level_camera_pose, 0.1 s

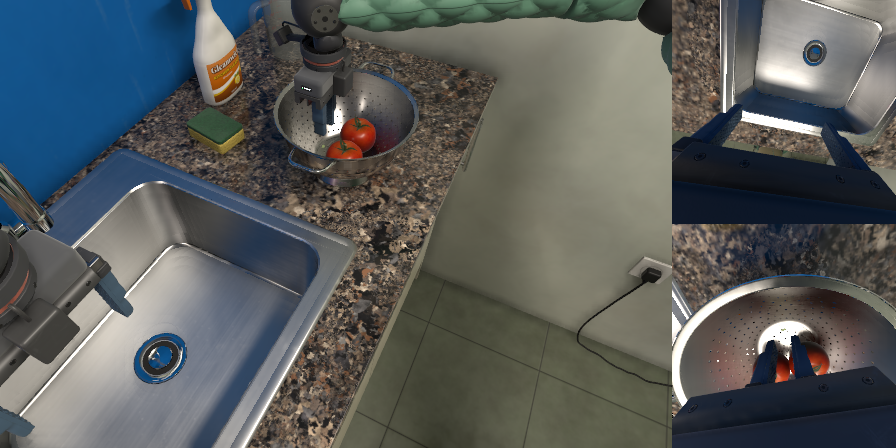R -16 506 608, 0 100 0, 44 0 90, 20. L -236 390 142, 0 100 0, 44 0 90, 110. Camera 1495, 1 80 61, 100 -1 0
R496626402500600500544500590020 L441597285500600500544500590110

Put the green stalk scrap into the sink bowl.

R496628402
